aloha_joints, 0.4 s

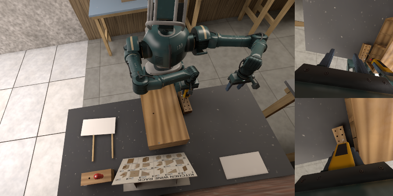R joints 101 -2 -97 104 -82 81 106, 297 93 204, 1 -1 -100, -1 -100 1, 42. L joints 100 73 -79 115 -78 106 45, 377 332 314, 1 -2 -100, 1 -100 2, 58. Torso joints 429. Base. Camera 795 -168 1105, -49 -1 -87, 13 99 -8
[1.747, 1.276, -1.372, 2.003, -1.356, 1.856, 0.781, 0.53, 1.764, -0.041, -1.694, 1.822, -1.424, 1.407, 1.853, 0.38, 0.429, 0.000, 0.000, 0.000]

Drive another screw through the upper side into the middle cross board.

[1.746, 1.275, -1.372, 2.001, -1.356, 1.857, 0.780, 0.53, 1.758, -0.040, -1.700, 1.823, -1.431, 1.399, 1.852, 0.29, 0.428, 0.000, 0.000, 0.000]
